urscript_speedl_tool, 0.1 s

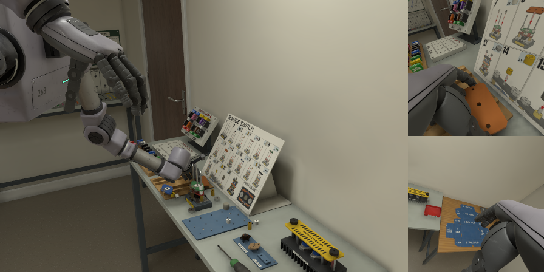R -163 153 598, 0 100 0, 99 0 -11, 96, tips 15 -12 123, 26 105 124, 5 106 125, -16 106 122, -40 102 103. L -47 740 1497, 39 92 10, 18 3 -98, 59, tips 15 3 125, 25 -97 125, 5 -45 63, -12 -43 56, -28 -40 51. Base. Camera 752, -1 33 94, 100 4 0

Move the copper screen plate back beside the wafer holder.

speedl(in_tool([0.000, 0.000, 0.000, 0.00, 0.00, 0.00]), a=5) # right
rq_move(0) # right
set_thumb([0.000, 0.000, 0.000]) # right
set_index([0.000, 0.000, 0.000]) # right
set_middle([0.000, 0.000, 0.000]) # right
set_ring([0.000, 0.000, 0.000]) # right
set_little([0.000, 0.000, 0.000]) # right
speedl(in_tool([0.000, 0.000, 0.000, 0.00, 0.00, 0.00]), a=5) # left
rq_move(138) # left
set_thumb([-0.009, 0.001, -0.001]) # left
set_index([0.000, 0.000, 0.000]) # left
set_middle([0.000, 0.000, 0.000]) # left
set_ring([0.000, 0.000, 0.000]) # left
set_little([0.000, 0.000, 0.000]) # left
set_base([0.000, 0.000, 0.00])
